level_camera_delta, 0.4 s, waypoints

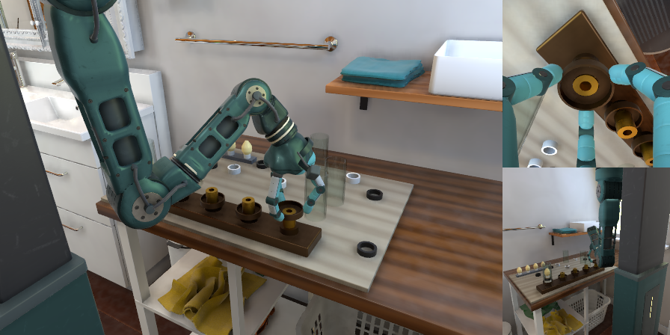R 61 430 685, 0 100 0, -99 0 13, 53, tips 0 -36 152, 30 17 152, -30 17 152. Base. Camera 528, -2 44 90, 100 4 0

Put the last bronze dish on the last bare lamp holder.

R500506500500500500485t500510497i487493495m514492496 B500500500
